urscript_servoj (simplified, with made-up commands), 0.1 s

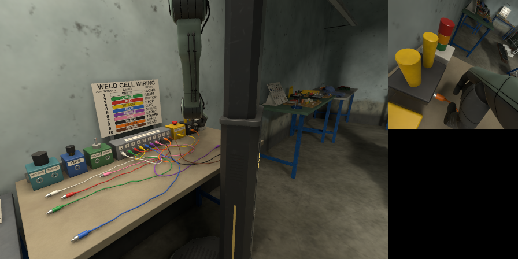R joints 68 16 85 -14 -84 55, 275 -526 63, 23 18 -96, -49 -83 -27, 12, tips 22 34 129, 23 78 130, 8 53 82, -13 51 72. Torso joints 774. Base. Camera -198 664 458, 36 -88 -30, -93 -37 -3
servoj([1.1823, 0.2807, 1.4783, -0.2408, -1.4623, 0.9594])
rq_move(228)
set_thumb([0.022, 0.034, 0.129])
set_index([0.023, 0.078, 0.130])
set_middle([0.008, 0.053, 0.082])
set_ring([-0.013, 0.051, 0.072])
set_torso([0.774])
set_base([0.000, 0.000, 0.0000])

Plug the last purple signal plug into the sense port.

servoj([1.1656, 0.2170, 1.5809, -0.3703, -1.5791, 1.1824])
rq_move(227)
set_thumb([0.022, 0.033, 0.129])
set_index([0.023, 0.079, 0.131])
set_middle([0.008, 0.052, 0.088])
set_ring([-0.013, 0.049, 0.077])
set_base([0.000, 0.000, 0.0002])
